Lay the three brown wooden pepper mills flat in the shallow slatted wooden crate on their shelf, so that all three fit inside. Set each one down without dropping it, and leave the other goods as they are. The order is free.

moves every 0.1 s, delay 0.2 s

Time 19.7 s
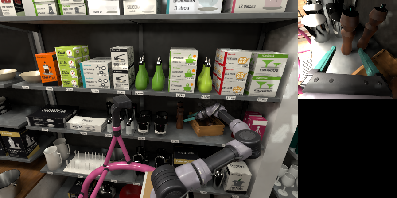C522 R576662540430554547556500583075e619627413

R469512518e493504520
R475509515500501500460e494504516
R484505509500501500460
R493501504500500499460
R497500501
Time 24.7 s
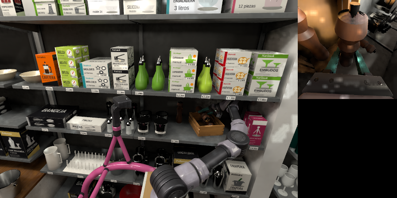C522 R608658551437559551429429495041e615638429

hold
R498498500
Re501504500
hold
R499505499501500496500
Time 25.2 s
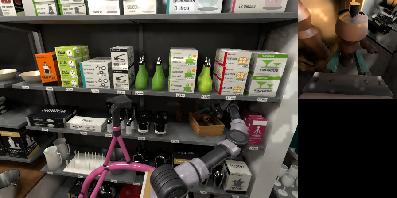C522 R609658551438560551428430494041e615638429

R500515499502500489500
R501524499502500484500
R500526500501500482500
R501525500501500482500
R501523499502500482500e504498490
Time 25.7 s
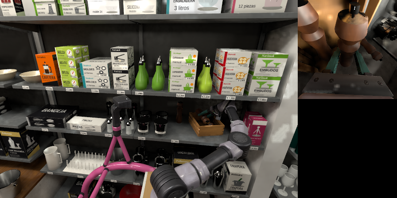C522 R609666551449568552418443493041e617639426

R502521499502500482500
R503517499502501482500
R505513500501501484500
R508509500501500487500
R511506500501500491500
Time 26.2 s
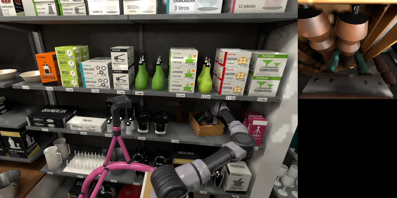C522 R611678551473580554404473493041e618636421

R513504500500500494500
R512503500500500495500
R507501500
R503500500
hold
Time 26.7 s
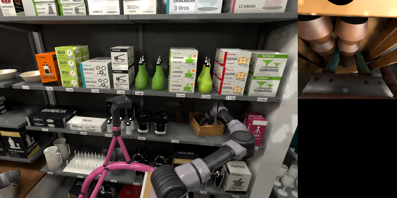C522 R617681552484582555401486492041e618633420

hold
R499498499
hold
R499498499500500500510
R499499499500500500505
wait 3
